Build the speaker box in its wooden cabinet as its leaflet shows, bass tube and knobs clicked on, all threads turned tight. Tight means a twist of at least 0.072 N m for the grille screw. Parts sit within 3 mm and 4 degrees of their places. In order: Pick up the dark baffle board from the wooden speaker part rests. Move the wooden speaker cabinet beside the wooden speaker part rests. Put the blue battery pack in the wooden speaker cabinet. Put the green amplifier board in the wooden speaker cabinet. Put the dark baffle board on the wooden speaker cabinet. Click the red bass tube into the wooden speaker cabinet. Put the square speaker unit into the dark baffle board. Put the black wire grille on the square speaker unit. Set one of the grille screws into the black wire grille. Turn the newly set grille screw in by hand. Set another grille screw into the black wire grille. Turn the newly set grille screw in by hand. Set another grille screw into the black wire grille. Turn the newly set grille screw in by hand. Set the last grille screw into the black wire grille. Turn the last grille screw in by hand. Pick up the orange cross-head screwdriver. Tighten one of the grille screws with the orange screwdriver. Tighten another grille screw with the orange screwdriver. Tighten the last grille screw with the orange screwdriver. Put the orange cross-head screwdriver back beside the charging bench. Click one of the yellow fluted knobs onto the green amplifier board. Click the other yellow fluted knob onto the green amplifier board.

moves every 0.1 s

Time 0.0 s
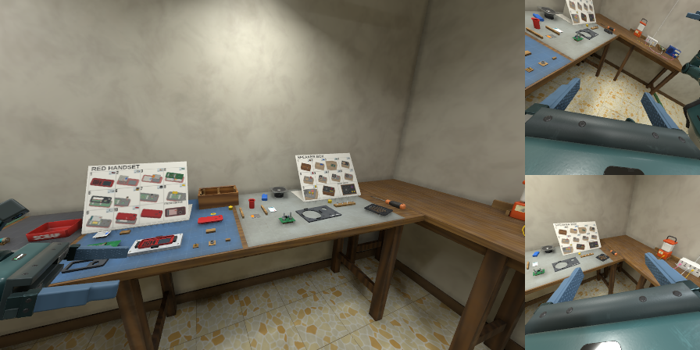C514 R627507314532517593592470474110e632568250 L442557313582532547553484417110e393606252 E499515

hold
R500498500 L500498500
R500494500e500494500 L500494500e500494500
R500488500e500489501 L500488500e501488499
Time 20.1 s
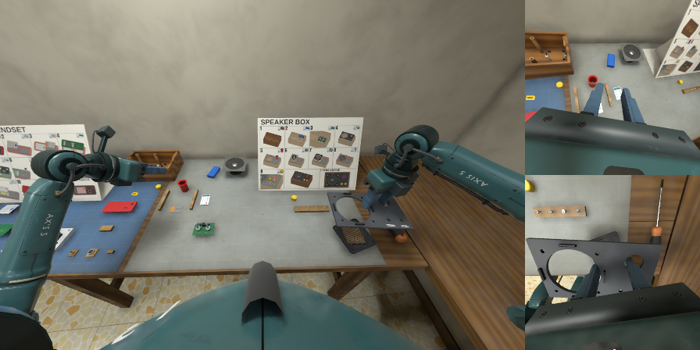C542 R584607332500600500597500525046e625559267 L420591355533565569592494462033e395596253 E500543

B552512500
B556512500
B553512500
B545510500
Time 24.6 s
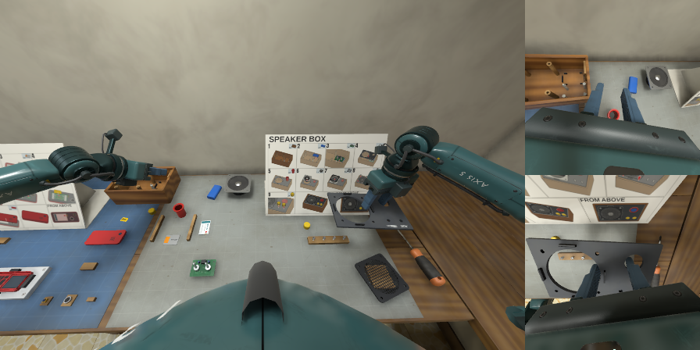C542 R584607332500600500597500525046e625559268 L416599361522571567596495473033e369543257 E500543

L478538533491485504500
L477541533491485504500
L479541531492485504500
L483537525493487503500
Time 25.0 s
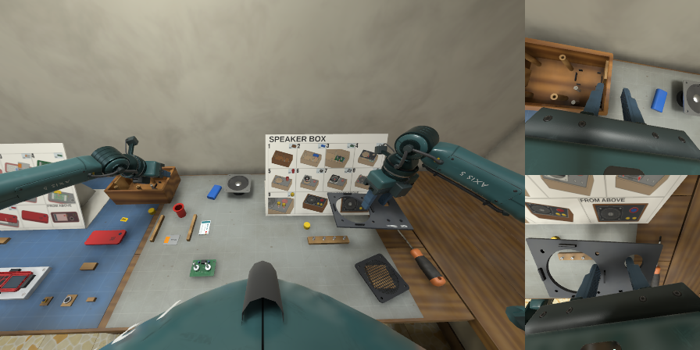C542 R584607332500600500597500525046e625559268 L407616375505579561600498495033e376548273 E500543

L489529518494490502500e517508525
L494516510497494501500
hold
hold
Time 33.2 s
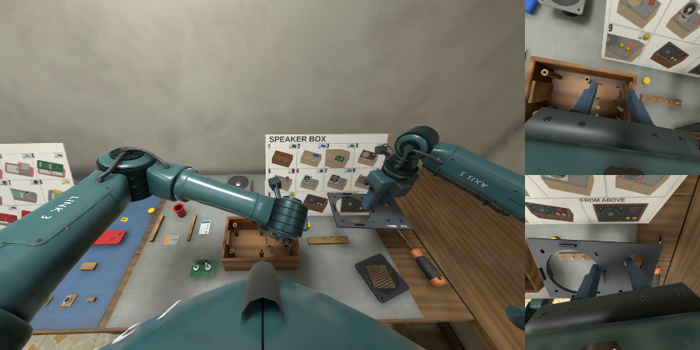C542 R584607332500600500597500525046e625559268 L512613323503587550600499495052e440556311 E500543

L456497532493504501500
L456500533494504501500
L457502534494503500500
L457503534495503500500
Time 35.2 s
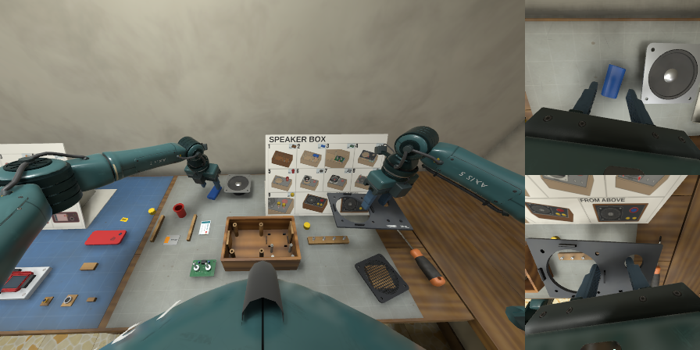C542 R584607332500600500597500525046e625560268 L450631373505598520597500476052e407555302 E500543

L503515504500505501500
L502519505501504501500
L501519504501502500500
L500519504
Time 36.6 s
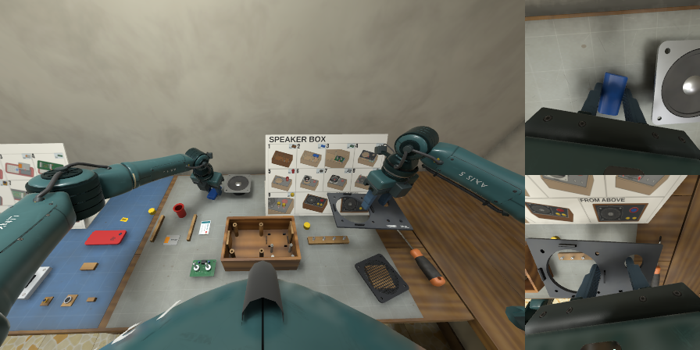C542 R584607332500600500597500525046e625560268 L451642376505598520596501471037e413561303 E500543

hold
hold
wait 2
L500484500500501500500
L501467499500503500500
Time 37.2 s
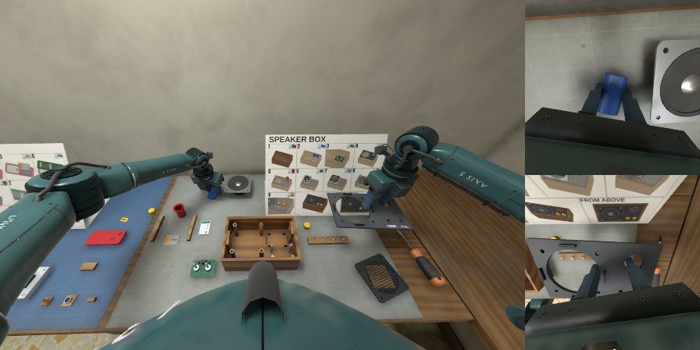C542 R584607332500600500597500525046e625560268 L452640375505598520595501470036e413560303 E500543

L506453495500507500500
L512451488499512500500
L519453481499516500500
L525460475500518499500
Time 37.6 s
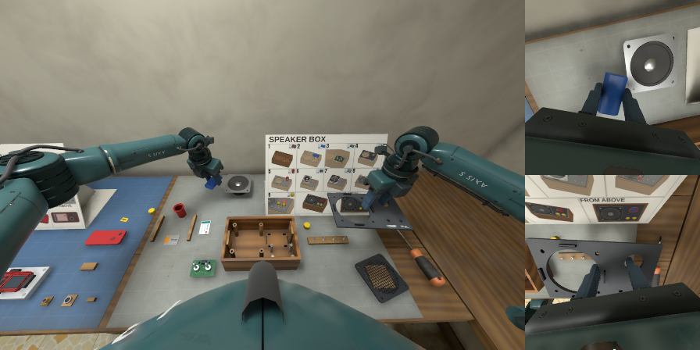C542 R584607332500600500597500525046e625560268 L456621371508598519590501456036e406551302 E500543

L530469470500519499500
L532477468499520500500e497487500
L533484467499520500500e501488502
L534489466499520500500e504493503
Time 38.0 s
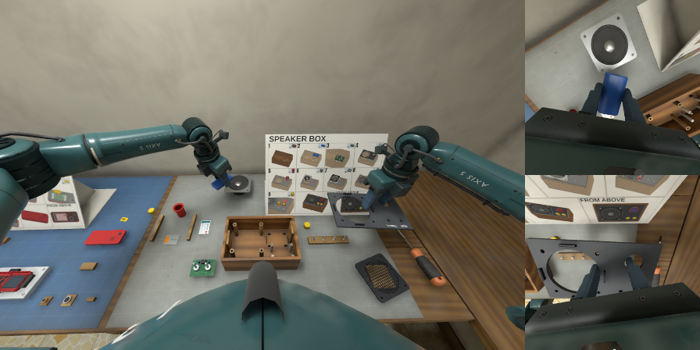C542 R584607332500600500597500525046e625559268 L469609358514598516573501432036e404544302 E500543

L534493465499519500500
L535496465500519500500
L535499465500520499500
L534501466499520499500
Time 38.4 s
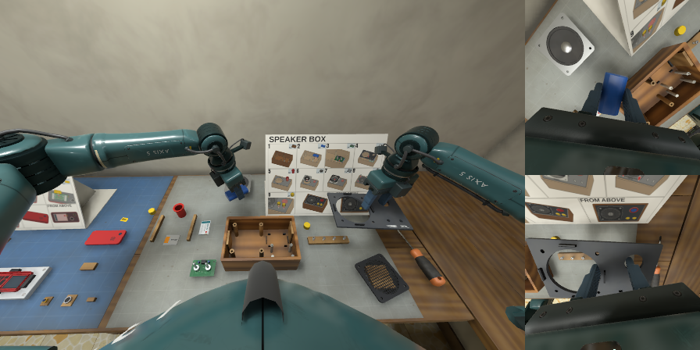C542 R584607332500600500597500525046e625559268 L484608343517598511551501414036e407544304 E500543

L533503466499519500500
L532505467500519500500
L530508468500519500500
L528510471500519500500
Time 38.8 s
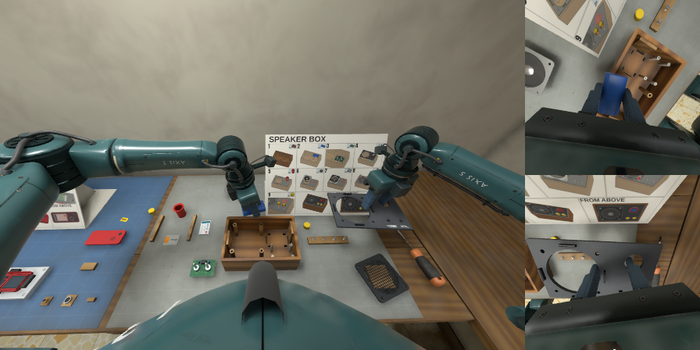C542 R584607332500600500597500525046e625560268 L497610329520598505525500403036e414546307 E500543

L524512475499519499500
L518513481499518499500
L509508490500511500500
L503503496500504500500
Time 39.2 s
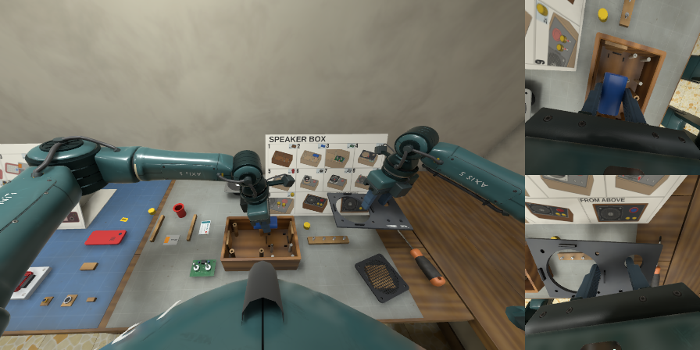C542 R584607332500600500597500525046e625560268 L505615320520598500501500400036e420549309 E500543

hold
hold
L510506501
L521513501
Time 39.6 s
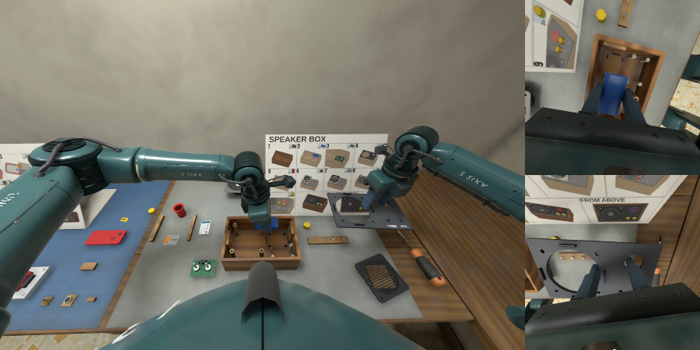C542 R584607332500600500597500525046e625559268 L506615320521598500501500400036e422550309 E500543

L525515501
L521512501501500500500
L511508501
L503507501
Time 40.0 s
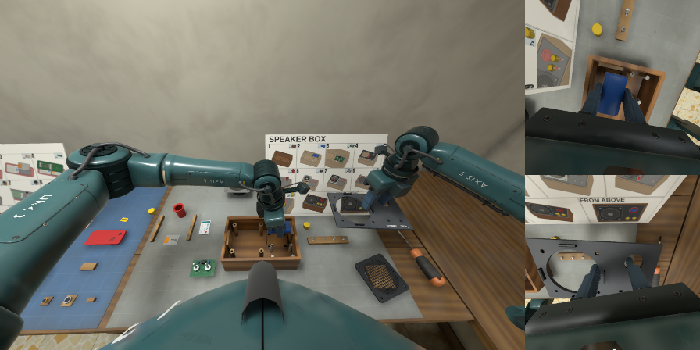C542 R584607332500600500597500525046e625559268 L515621320520598500500500400036e430554311 E500543

L500517500
L500528500e504513498
L500534500e506514498
L500533500
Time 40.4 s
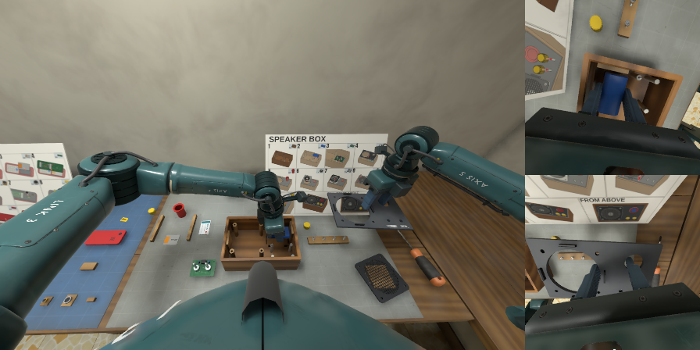C542 R584607332500600500597500525046e625559268 L515632321520598500500500400036e432558310 E500543

L500527500
L500519500
L500509500
hold
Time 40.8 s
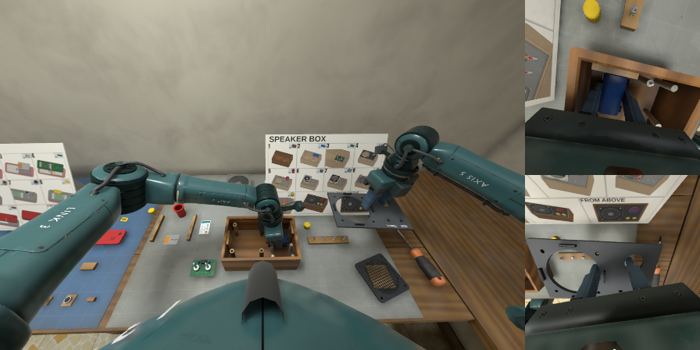C542 R584607332500600500597500525046e625559268 L515640321520598500500500400036e433562309 E500543

hold
L500502500499500500510
L500502500499500500506
hold
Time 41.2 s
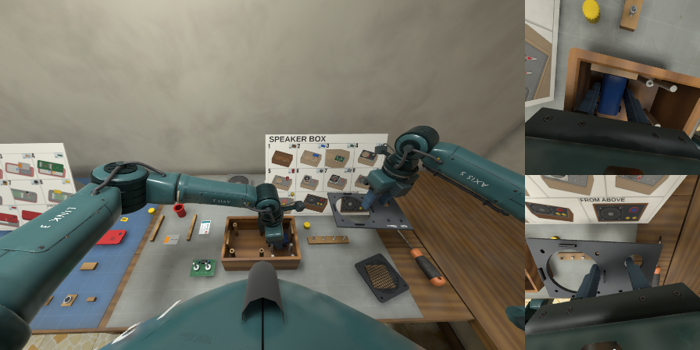C542 R584607332500600500597500525046e625559268 L515640321520598500500500400046e434563309 E500543

L499502501
hold
hold
L499490499
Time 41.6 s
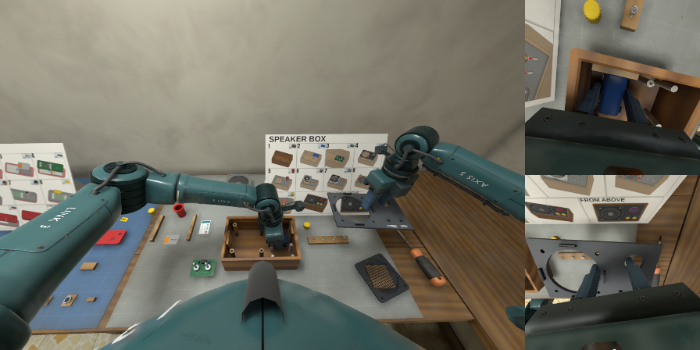C542 R584607332500600500597500525046e625559268 L515640321520598500500500400042e433562309 E500543

L499478499
L500466500
L499461499500501499482
L492459497500502497500
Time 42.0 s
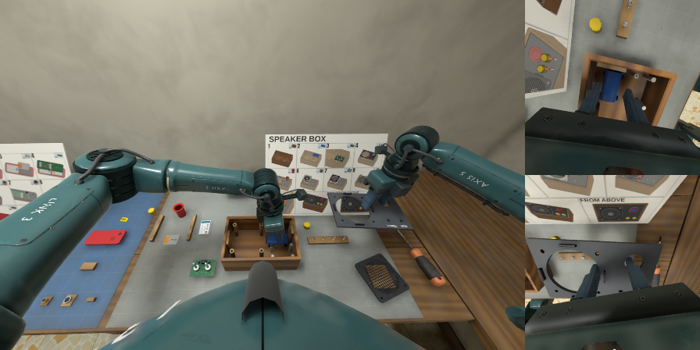C542 R584607332500600500597500525046e625559268 L515625320522598500499500400037e431556310 E500543

L481462495500503494500
L468472491500504491500
L458485487499505490500
L454494485499505491500
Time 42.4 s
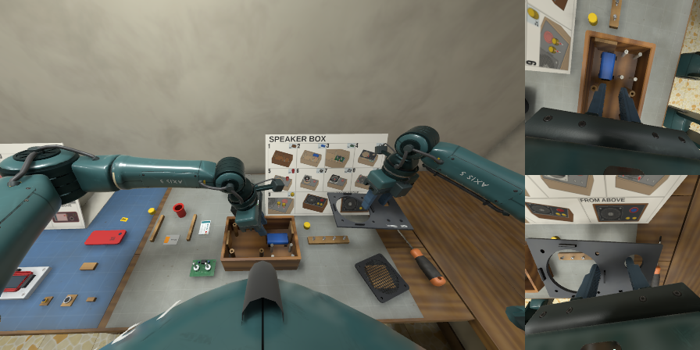C542 R584607332500600500597500525046e625559268 L500615316534594498493500400024e411551305 E500543

L453498486499504491500
L453500486499504491500
L452502485498504491500e451498456
L452503486499504492500e457496454
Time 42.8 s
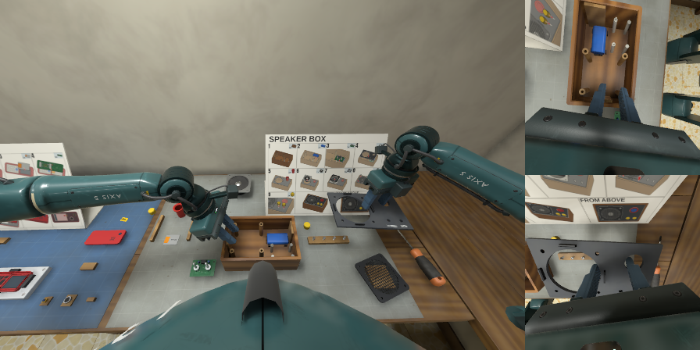C542 R584607332500600500597500525046e625559268 L479615310545589494487500401024e388552288 E500543

L453505486499504492500e462495452
L453506485499504492500
L453507485498504491500
L454509486498505491500
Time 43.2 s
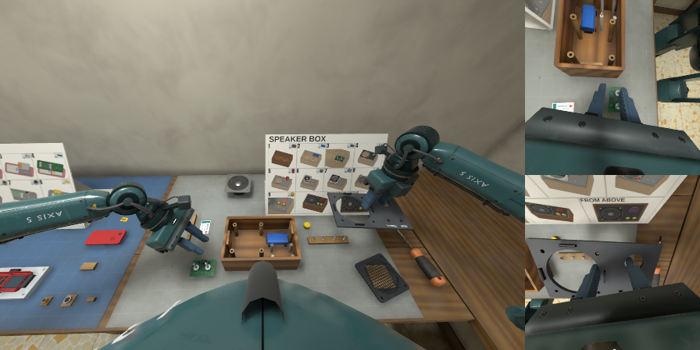C542 R584607332500600500597500525046e625559268 L459618304556582490482500402024e373550267 E500543

L457511486498505491500
L466512488499505491500
L476512491499504492500
L487508495499503495500
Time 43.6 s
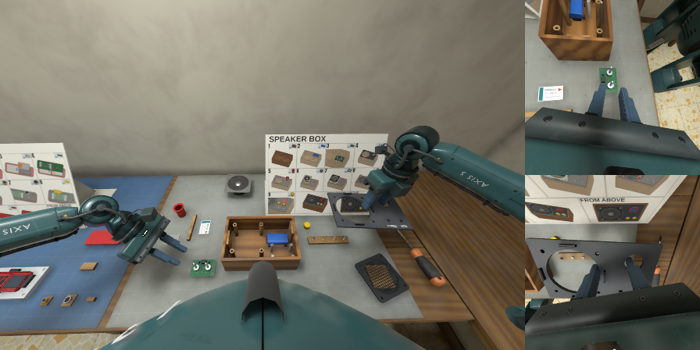C542 R584607332500600500597500525046e625559268 L446622299565574484476500403024e369549255 E500543

hold
hold
hold
hold
L506508500500500501500
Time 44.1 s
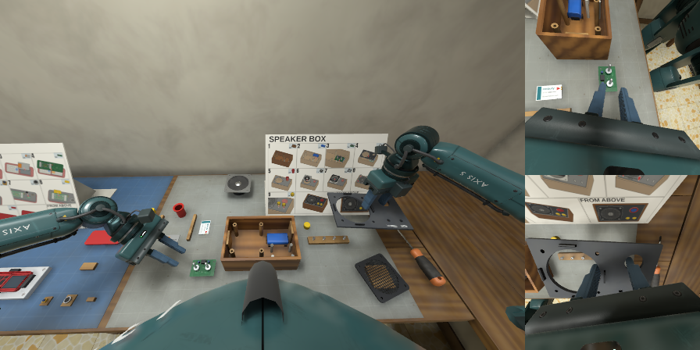C542 R584607332500600500597500525046e625559268 L446623299565574483475500403024e369549254 E500543

L511516500
L514519498
L514518497500500501500
L515517496
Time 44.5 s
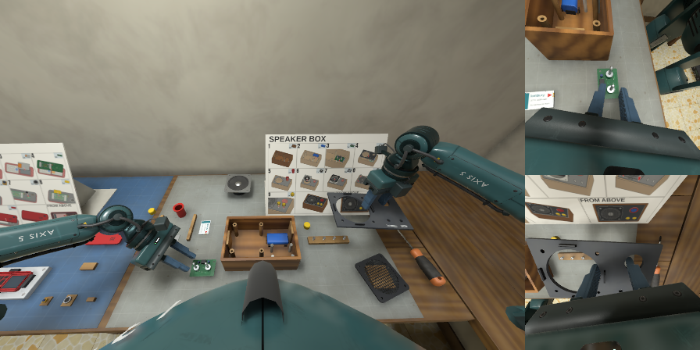C542 R584607332500600500597500525046e625559268 L452631298564575483475500403024e371552259 E500543

L514515497500500500500
L508509498
hold
hold
hold
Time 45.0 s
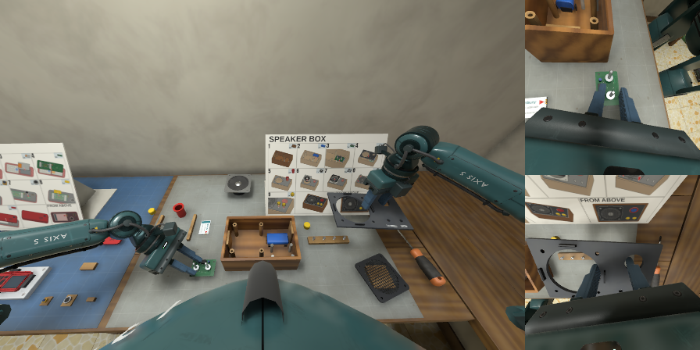C542 R584607332500600500597500525046e625559268 L455634297564575483475500403024e372555262 E500543

L500499501
hold
L500499500
L500499500500500500476
hold
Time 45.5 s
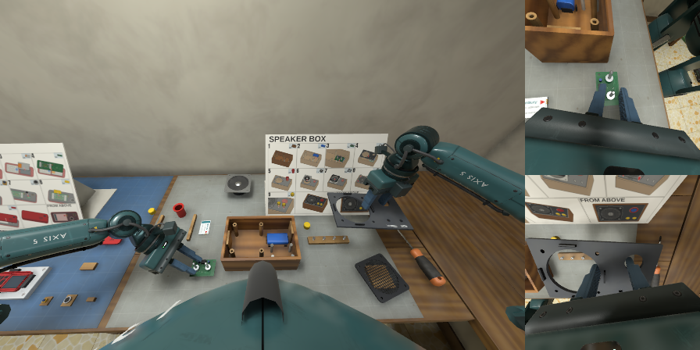C542 R584607332500600500597500525046e625559268 L455634298564575483475500403019e372555262 E500543

hold
hold
hold
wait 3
L500485500
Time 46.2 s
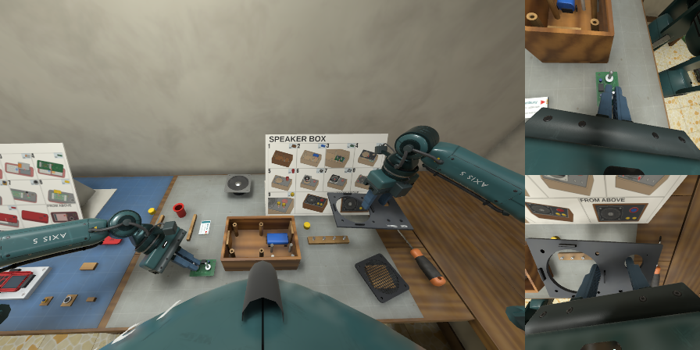C542 R584607332500600500597500525046e625559268 L455633298564575483475500403005e372555262 E500543

L501468500
L503456500
L507451500
L512450501e498485499
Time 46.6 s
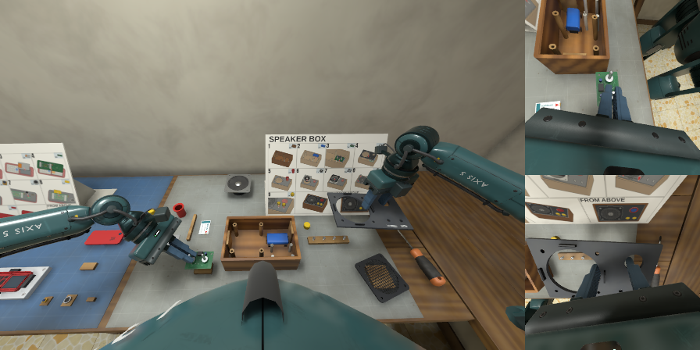C542 R584607332500600500597500525046e625559268 L456617298564575484475500403005e370549258 E500543

L518452502
L526457504
L535464505
L543475506
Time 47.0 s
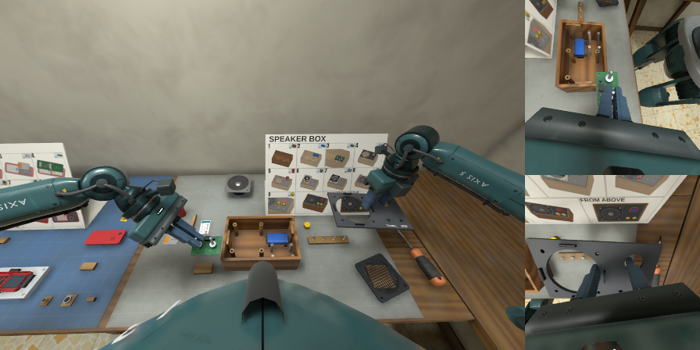C542 R584607332500600500597500525046e625559268 L467598299564575483475500403005e372546264 E500543

L548486507
L550497507
L550506507e533505546
L549514507500500499500e536506543
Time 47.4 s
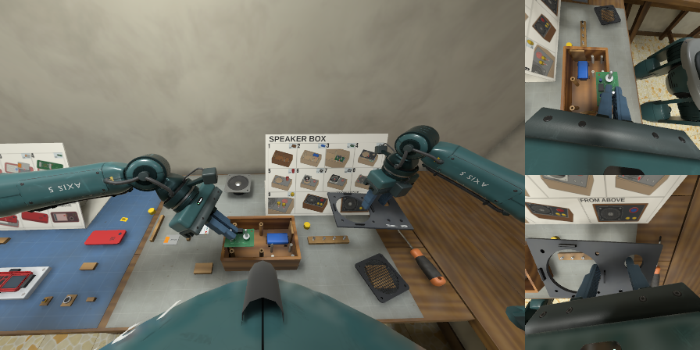C542 R584607332500600500597500525046e625559268 L488596302564575483475500403005e383548283 E500543

L548519508
L545524508
L541527507500500500500
L532527505
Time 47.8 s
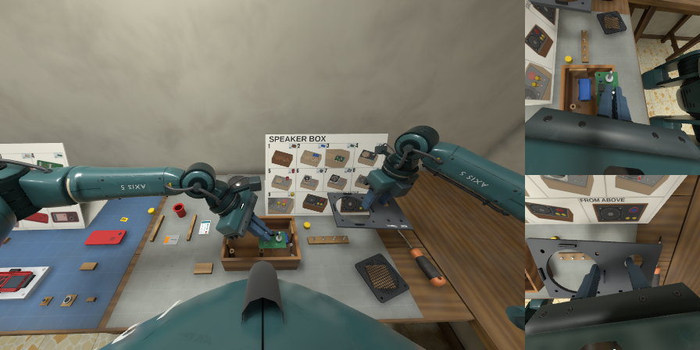C542 R584607332500600500597500525046e625559268 L507605305564575482474499403005e399553298 E500543

L521524503
L510515502
hold
hold
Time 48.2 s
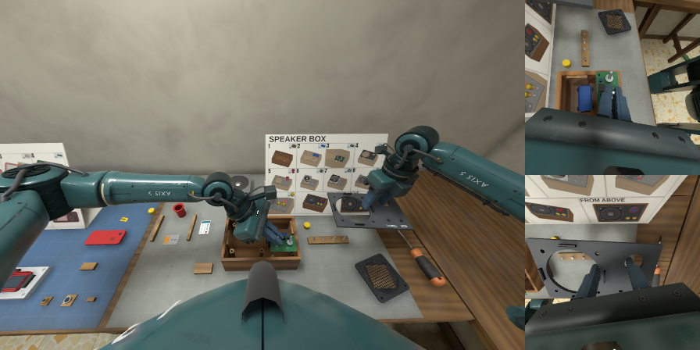C542 R584607332500600500597500525046e625559268 L513612306564574483474500403005e405557301 E500543

hold
hold
L500509501
L500517501
L500519501
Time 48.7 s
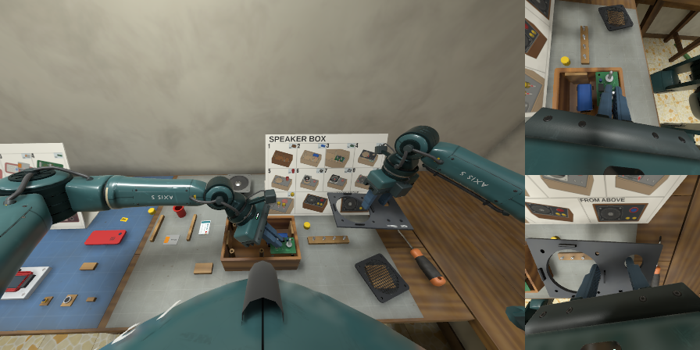C542 R584607332500600500597500525046e625559268 L513616306564575482474499403005e405559300 E500543

L500515500
L500510500
L500507500
L500507500
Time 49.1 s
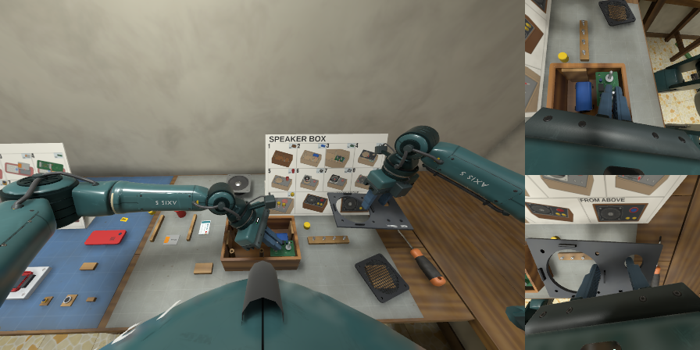C542 R584607332500600500597500525046e625559268 L513620306564574483474500403005e406562300 E500543

L500509500
L500507500
hold
hold
L500501500
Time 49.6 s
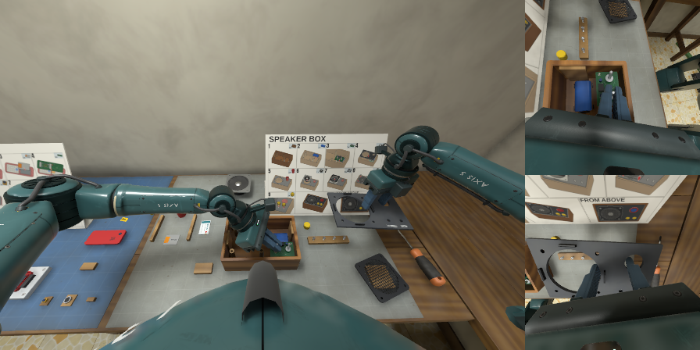C542 R584607332500600500597500525046e625559268 L513623306564574483474500403005e407563300 E500543

L500502500
hold
L500502500500499500510
L500502500500499500508
L500502500
hold
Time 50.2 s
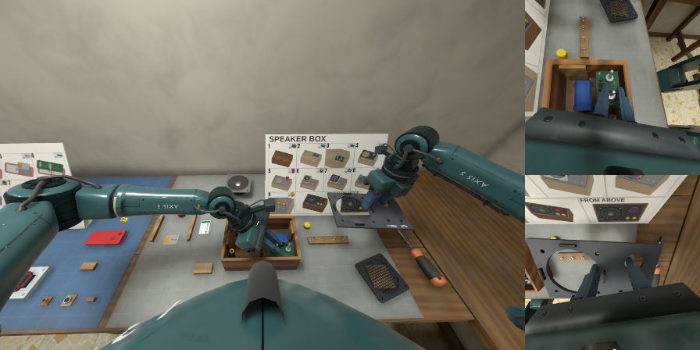C542 R584607332500600500597500525046e625559268 L513623306565575483475500403013e406563299 E500543

hold
hold
R485500495 L492488502
R469501490 L484476505500499500527
R457502487500499500500 L480475509500493500500e479482492
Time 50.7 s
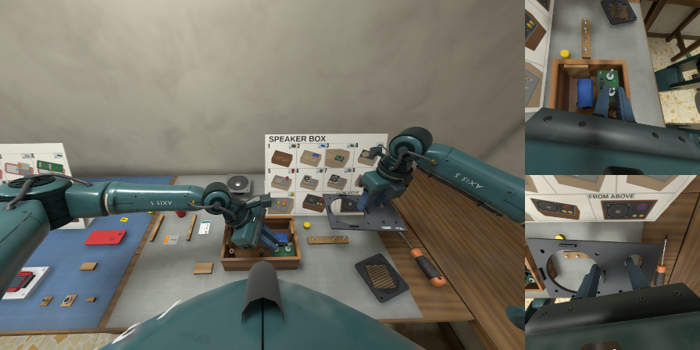C542 R578607330500600500597500524046e624561270 L510618307565575484476500403016e403561298 E500543

R452503486 L479481511500486500500e477483489
R450503485 L476484515500481499500e474485484
R451503484499499500500 L471484518500480499500
R450503484 L466484520500481499500
